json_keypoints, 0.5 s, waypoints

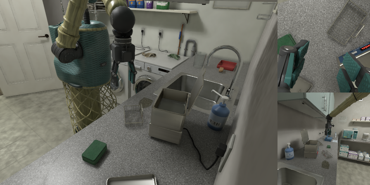R 709 -282 289, 1 -1 -100, 44 90 -1, 60. Camera 1138 -701 572, -55 67 -50, 76 65 3
{"arm": {"points": [708.2, -280.9, 408.5, 691.4, -317.8, 288.8, 726.5, -246.2, 288.3]}}

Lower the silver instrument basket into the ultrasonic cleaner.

{"arm": {"points": [699.0, -144.9, 271.2, 672.5, -174.3, 151.1, 726.6, -115.7, 151.3]}}
